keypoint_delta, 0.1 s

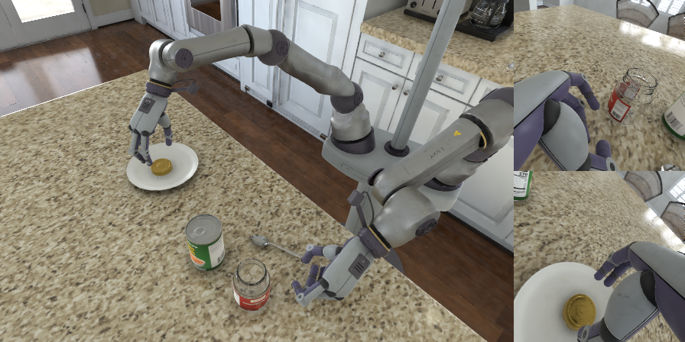R -265 589 687, 0 100 0, -50 0 -87, 72, tips 16 7 137, 27 95 138, 6 96 138, -11 31 88. L 87 617 339, -67 68 31, 34 -8 94, 21, tips 18 -21 117, 26 -82 116, 6 -36 99, -11 -31 89. Camera 666, 1 70 72, 100 -1 0

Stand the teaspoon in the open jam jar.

R500500500502500504498500496t500500500i500500500m500500500r500500500 L485496516537535483544534508t500491496i499511498m500500500r500500500
